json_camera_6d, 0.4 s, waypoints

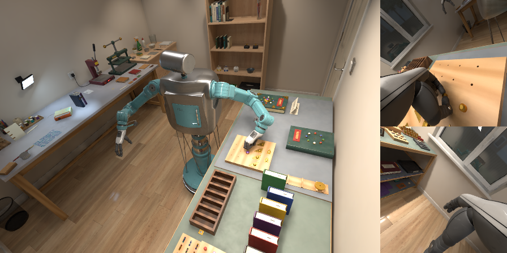R -433 150 1325, 15 76 63, -37 64 -68, 96, tips 15 -12 123, 21 106 124, 4 106 125. L 392 144 1291, 13 77 62, 84 -42 34, 1, tips 18 -34 106, 19 -56 108, 7 -44 70. Base. Camera 1014, -15 -76 -63
{"right": {"position": [-0.433, 0.150, 1.325], "rotation": [0.917, 0.130, -0.378, -0.369, 0.639, -0.675], "gripper": 0.096, "thumb": [0.015, -0.012, 0.123], "index": [0.021, 0.106, 0.124], "middle": [0.004, 0.106, 0.125]}, "left": {"position": [0.392, 0.144, 1.291], "rotation": [-0.523, -0.482, 0.703, 0.843, -0.415, 0.342], "gripper": 0.001, "thumb": [0.018, -0.034, 0.106], "index": [0.019, -0.056, 0.108], "middle": [0.007, -0.044, 0.070]}, "base": [0.000, 0.000, 0.000]}

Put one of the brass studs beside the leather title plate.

{"right": {"position": [-0.433, 0.149, 1.325], "rotation": [0.917, 0.130, -0.378, -0.369, 0.639, -0.675], "gripper": 0.096, "thumb": [0.015, -0.012, 0.123], "index": [0.021, 0.106, 0.124], "middle": [0.004, 0.106, 0.125]}, "left": {"position": [0.392, 0.142, 1.289], "rotation": [-0.523, -0.481, 0.704, 0.842, -0.417, 0.341], "gripper": 0.000, "thumb": [0.018, -0.036, 0.105], "index": [0.019, -0.054, 0.107], "middle": [0.007, -0.044, 0.066]}, "base": [0.000, 0.000, 0.000]}
